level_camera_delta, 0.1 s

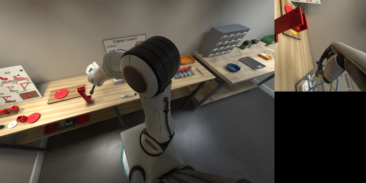R -318 556 579, 12 79 60, -84 -24 49, 0, tips 24 52 154, 26 79 156, 10 64 89, -14 61 79, -31 59 72. Base. Camera 1589, 0 81 59, 100 0 0

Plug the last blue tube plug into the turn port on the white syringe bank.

R534498532515505488501t503514494i502488493m500499501r500500500l501500500 B500500500
